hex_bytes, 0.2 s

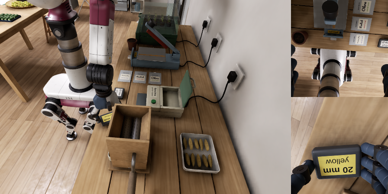R -136 558 419, 0 100 0, 89 0 45, 70, tips 0 -47 145, 23 40 147, 0 40 147, -23 40 147. L -37 199 863, 0 100 0, -7 0 -100, 126, tips 0 76 145, 23 -74 147, 0 -74 147, -23 -74 147. Camera 1391, 3 72 70, 100 -4 0

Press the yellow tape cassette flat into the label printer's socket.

7E79096868028086BB901800800800800800800800800800800800800800801800800800800000800800800800800800800800800800800800
